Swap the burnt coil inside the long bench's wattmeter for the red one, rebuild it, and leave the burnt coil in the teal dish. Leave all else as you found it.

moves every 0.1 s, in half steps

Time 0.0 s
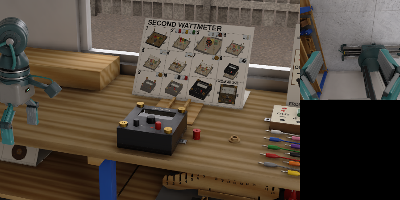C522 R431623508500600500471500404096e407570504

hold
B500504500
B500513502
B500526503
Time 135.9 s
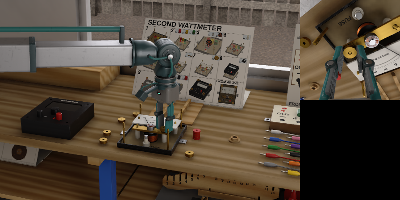C522 R515657594500600500424500565024e491599589

R500500500500346500500
R500500500500344500500
R500500500500344500500
R500500500501344501500
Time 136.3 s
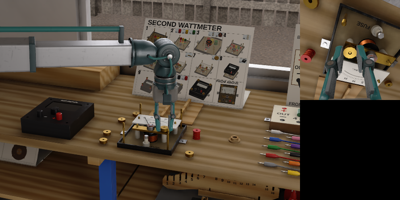C522 R515657594500600499402500481024e491599589

R501500499501342501500
R501500499501342501500
R501500499500342500500
R501500499500344500500
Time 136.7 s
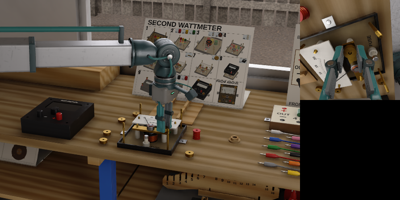C522 R515657594500600500444500417024e491599589

R500500500500344500500
R501500501500344500500
R501500501500344500500
R503500500500344500500
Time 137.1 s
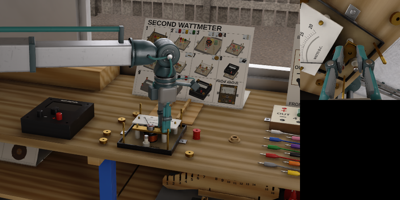C522 R515657594500600500530500404024e491599589

R501502499500344500500
R501502499500344500500
R501502501500344500500
R501502501500342500500
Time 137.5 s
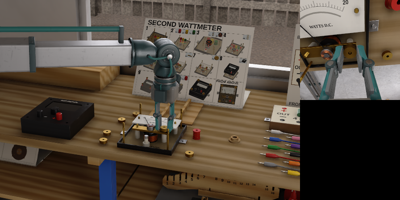C522 R515657594500600500593500463024e491599589

R501502501500342500500
R501502501500342500500
R500502500500344500500
R500502500500344500500
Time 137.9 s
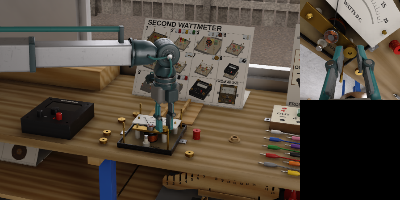C522 R515657594500600500580500560024e491599589

R500502500500344500500
R500502500500344500500
R500502500500368500510
R500502500500412500506
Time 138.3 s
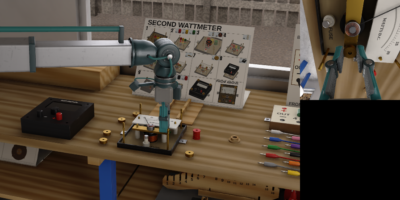C522 R515657594500600500517500598024e491599589

R500502500500482500500
R500502500500558500500
R500500500500614500500
R500500500500644500500
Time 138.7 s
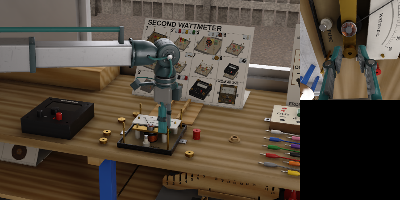C522 R515657594500600500540500592030e491599588

R500500500500654500500
R500500500500656500500
R500500500500656500500
R500500500500656500500
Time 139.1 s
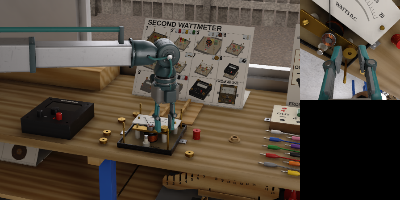C522 R515657594500600500596500527030e491599589

R500500500500656500500
R500500500500656500500
R500500500500656500500
R500500500500656500500
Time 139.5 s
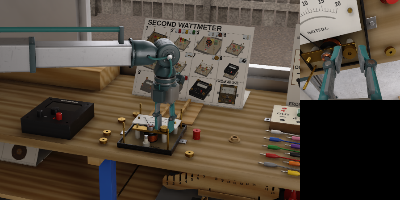C522 R515657594500600500581500442030e491599589

R500500500500656500500
R500500500500656500500
R500500500500656500500
R500500500500656500500
